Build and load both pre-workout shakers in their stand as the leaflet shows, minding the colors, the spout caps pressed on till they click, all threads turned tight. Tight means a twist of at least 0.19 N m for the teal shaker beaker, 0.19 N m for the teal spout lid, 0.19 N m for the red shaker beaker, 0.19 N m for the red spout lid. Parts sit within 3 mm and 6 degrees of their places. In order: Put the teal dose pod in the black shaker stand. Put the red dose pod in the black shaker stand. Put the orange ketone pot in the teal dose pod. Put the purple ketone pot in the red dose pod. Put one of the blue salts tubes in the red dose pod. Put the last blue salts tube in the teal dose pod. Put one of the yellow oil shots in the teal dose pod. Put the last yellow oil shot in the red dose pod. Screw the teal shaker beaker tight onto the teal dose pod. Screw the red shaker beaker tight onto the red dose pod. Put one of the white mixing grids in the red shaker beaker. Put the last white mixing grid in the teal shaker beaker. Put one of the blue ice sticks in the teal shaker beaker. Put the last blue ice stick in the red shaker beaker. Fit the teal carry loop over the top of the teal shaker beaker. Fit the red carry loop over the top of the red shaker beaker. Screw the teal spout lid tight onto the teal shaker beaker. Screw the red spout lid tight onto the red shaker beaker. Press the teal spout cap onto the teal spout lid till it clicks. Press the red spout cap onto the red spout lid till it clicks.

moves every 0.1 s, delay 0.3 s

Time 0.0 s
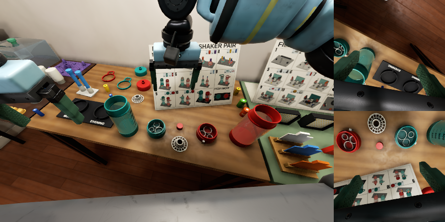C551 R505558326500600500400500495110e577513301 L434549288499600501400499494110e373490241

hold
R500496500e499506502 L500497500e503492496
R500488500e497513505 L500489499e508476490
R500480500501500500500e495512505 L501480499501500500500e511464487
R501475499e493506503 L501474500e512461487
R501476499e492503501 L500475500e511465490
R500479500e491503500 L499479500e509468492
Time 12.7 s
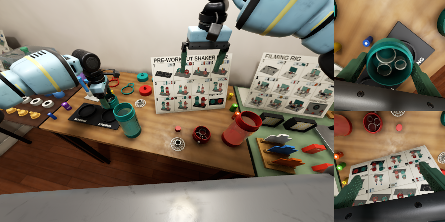C551 R528554345500600500400500495110e589518302 L418602357500600501523501403083e387542287

L453511499500482500500
L460510499500486501500
L470510499500490501500
L481509499501494500500
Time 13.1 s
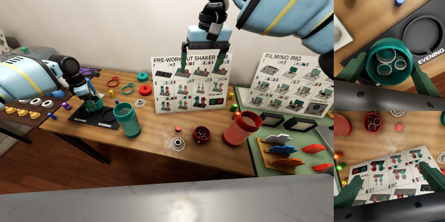C551 R528554345500600500400500495110e589518302 L396607356501600500556500417083e381544281

L490505500
hold
L500500500
hold
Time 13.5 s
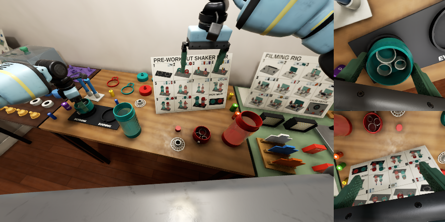C551 R528554345500600500400500495110e589518302 L382611356501600501568500427083e379546279

hold
L500504500499499501500
L501507500
L501509500
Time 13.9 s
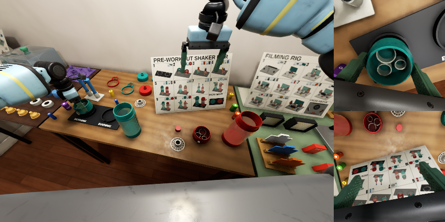C551 R528554345500600500400500495110e589518302 L381611356500600501568500427083e378546279

L500508500
L500510500
L501512500
L500509500
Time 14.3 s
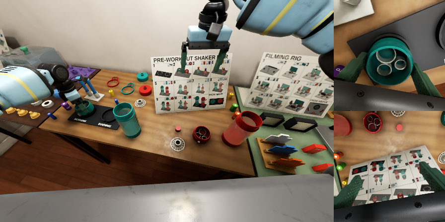C551 R528554345500600500400500495110e589518302 L381614356499600500569500428083e379547280

hold
hold
hold
L500501500500500500512
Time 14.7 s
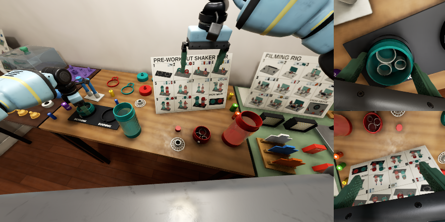C551 R528554345500600500400500495110e589518302 L381618356499600500569500428083e380550280

hold
hold
hold
hold
hold
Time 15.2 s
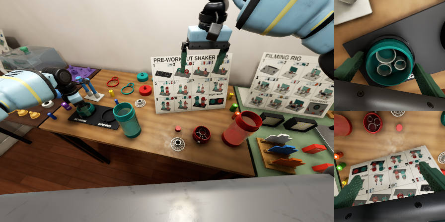C551 R528554345500600500400500495110e589518302 L381618356499600500569500428095e380550280

R503504494500499500500 L500489500
R506511487500498500500 L502478499500501500500
R509525482500496500500 L510469496500506500500e493483495
R511538479500494500500 L519467491500512500500e491481494
R512546477500493500500 L525473488500516500500
R512548477500492500500 L529482486500518499500
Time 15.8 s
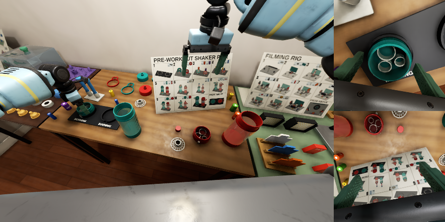C551 R530556342500600500400500493110e592519301 L382614355499600500569501427095e379548280

R511549477500491500500 L530487485499518499500
R511549477500491500500e519521491 L530490486500518500500
R511550478499491500500e517520491 L530493486500518500500
R511549479499492500500 L531494485499519499500
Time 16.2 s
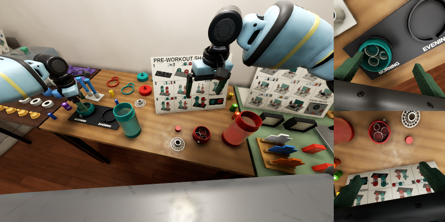C551 R534575333500600501401500483110e603529298 L392603351500600501551501414095e375542276

R509545481500493500500 L533496484499518499500
R508542483500494500500 L533499484500516499500e501496501
R506532488 L526504488500512500500
R504522493500498500500 L517507493500507500500
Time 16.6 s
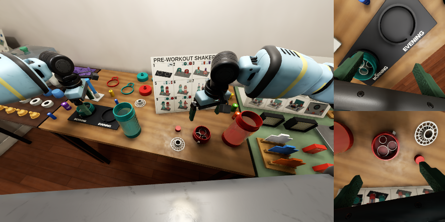C551 R539596322500600500405500470110e610538294 L405598344500600501525501403095e374540274

R501512497 L507507496499503499500
R500504499 L501503499
L500500500500500500500
hold
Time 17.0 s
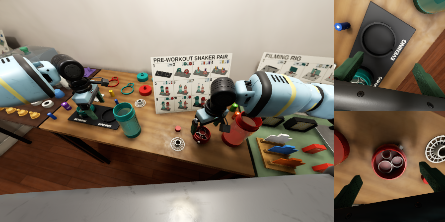C551 R541611317500600500407500464110e613545292 L416600339500600501507501400095e374540275

L500500500
R500501501
R500507501
R500515500
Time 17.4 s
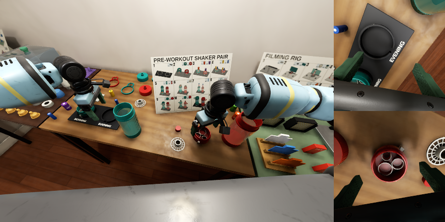C551 R542612317500600500407500463110e614546291 L417601339500600500506500400095e374540275

R500520500
R500521500500500500485
R501518500
R500512500
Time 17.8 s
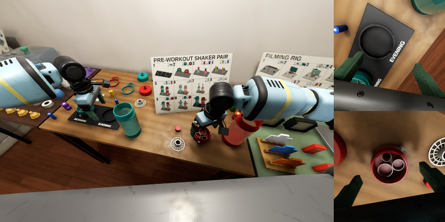C551 R542614317500600500407500463110e613548291 L417601339500600501506500400095e374540275

R500506500
hold
hold
R500500500500500500482
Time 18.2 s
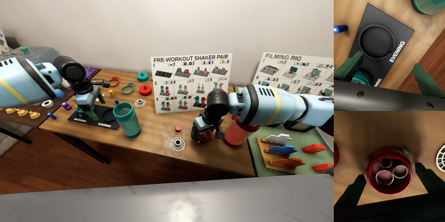C551 R542622317500600500407500463095e613551291 L417601339500600500506500400095e374540275

hold
hold
hold
R500500500500500500491
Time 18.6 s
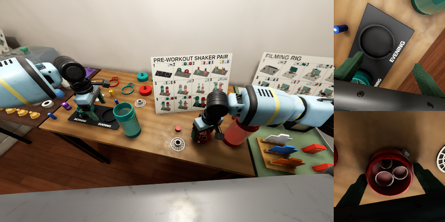C551 R542623317500600500407500463088e613552291 L417601339500600501506500400095e374540275

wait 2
R499489499e501491501 L500491500
R497477498 L500482500
R490465496 L500474500
R483458492 L500472500
R477453490 L500475500
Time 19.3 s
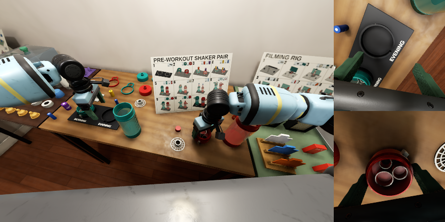C551 R542621316500600500407500463083e613550291 L417599339500600500506500400095e374540275

R475453489e481476513 L500482500
R473453488e479474513 L500491500
R472454488e476475513
R471456488e475475512
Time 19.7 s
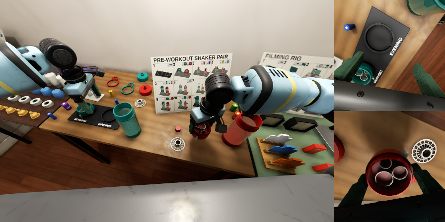C551 R533601313500600500407500464083e609543295 L417587339500600501506501400095e374536275

R471457488
R472459488
R475466489
R480477492
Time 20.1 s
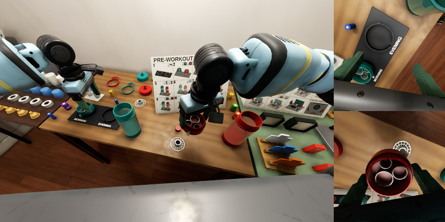C551 R521581308500600500407500464083e599532300 L417586339500600500506500400095e374535275

R485487494
R492495497
hold
hold
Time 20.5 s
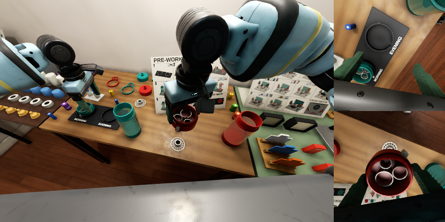C551 R511569304500600500407500464083e588523303 L417586339500600500506500400095e374535275

hold
B501501500
B504504501
R500500500 B508509503
B513514504
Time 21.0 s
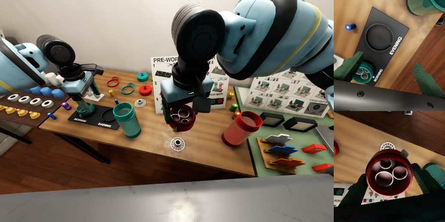C551 R510568304500600500407500464083e586522304 L417586339500600500506500400095e374535275

L498501501 B517519505
B520523506
B523526508
B527529508
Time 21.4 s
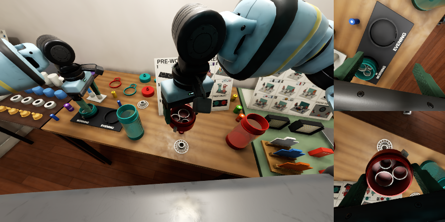C551 R510568304500600500407500464083e587522303 L417586339500600501506501400095e375535275

B529532509
B531534510
B533536510
B533537510
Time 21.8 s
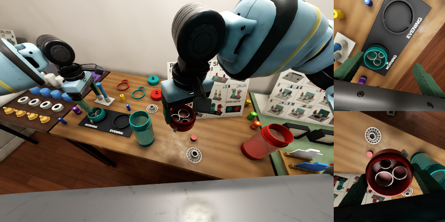C551 R510568304500600500407500464083e588522302 L417585339500600501506501400095e376535274

B533537511
B533537511
B533536510
B532535510
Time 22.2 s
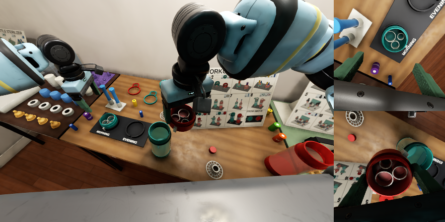C551 R510568304500600500407500464083e589522302 L417586339500600500506500400095e377535274

B530533509
B527530508
B524527508
B521523507
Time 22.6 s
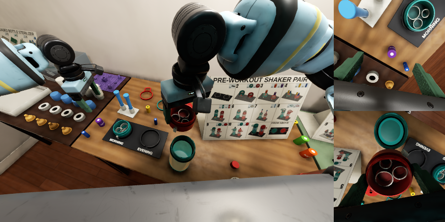C551 R510568304500600500407500464083e589522302 L417586339500600500506500400095e377535274

B518520505
B514516504
B510511503
B505506502
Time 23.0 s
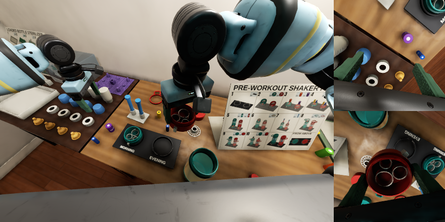C551 R510568304500600500407500464083e587522304 L417586339500600500506500400095e375535275

hold
hold
hold
hold
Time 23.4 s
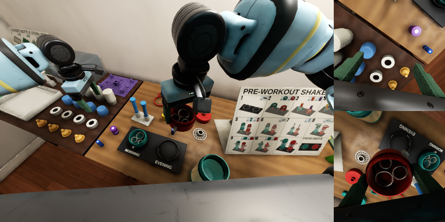C551 R510568304500600500407500464083e587522304 L417586339500600500506500400095e375535275

hold
R497508499
R495517497500499500500
R493529496500497500500
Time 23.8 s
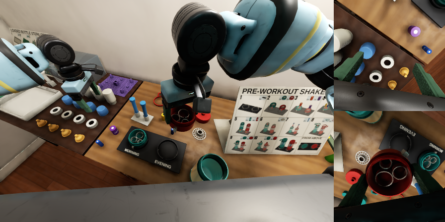C551 R510568304500600500407500464083e586522304 L417586339500600500506500400095e374535275

R491538496500496500500
R490544495500495500500
R489546494500495500500
R489548494500495501500e489524504
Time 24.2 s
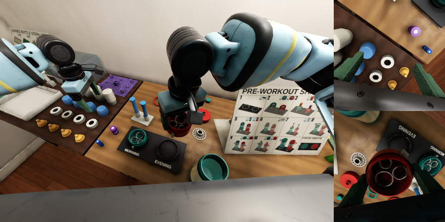C551 R508575303500600500408500462083e585526305 L417586339500600501506501400095e374535275

R489547495501495501500
R491541496501495500500
R493535496500496500500
R495527497
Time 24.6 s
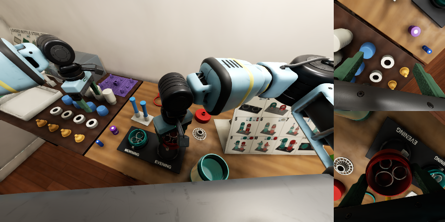C551 R503598300500600500411500454083e580537307 L417586339500600500506500400095e374535275

R496519498500499500500
R498510499
hold
hold
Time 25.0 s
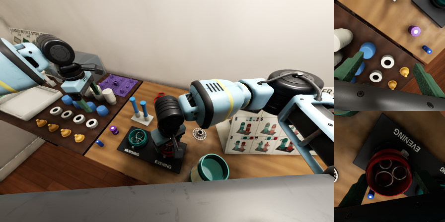C551 R500611298500600500413500450083e576546308 L417585339500600501506500400095e374535275

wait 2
R500502500
R500506500500500501500
R500508500
R501508500
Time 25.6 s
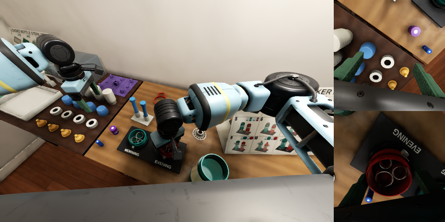C551 R500614298500600500414500450083e575548308 L417585339500600500506500400095e374535275

R500511500
R500512500
R500508500
hold
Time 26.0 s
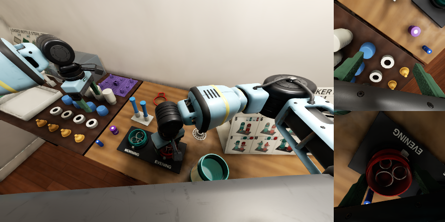C551 R500617298500600500414500450083e576550308 L417585339500600500506500400095e374535275

hold
R500500499
R500500499500500500513
hold
hold
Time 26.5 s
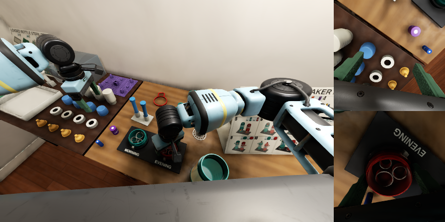C551 R500620298500600500414500449083e575552307 L417585339500600500506500400095e374535275

hold
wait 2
R500489500e500490501 L500492500
R501476500500500500486 L500482500
R508464501500503500500 L500470500
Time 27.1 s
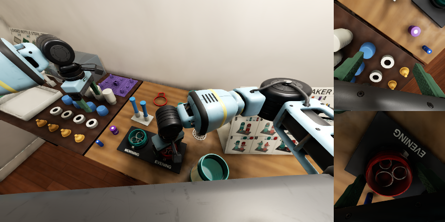C551 R500620298500600500414500449096e575552307 L417585339500600500506500400095e374535275

R518460501500507500468 L500464500
R531463503500510500500 L501458500
R543472504500511500484 L501457500
R551481505500512500500e551486481 L500461500e506481502
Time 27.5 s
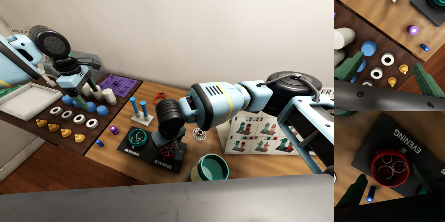C551 R501611298500600500413500451082e578546308 L417579339500600500506500400095e375532275

R554487505499513499500e553489476 L500466500
R553493504499514499500e551495472 L500475500
R554496505500515500500e552498466 L500483500
R555498505500515500500e548500462 L500491500
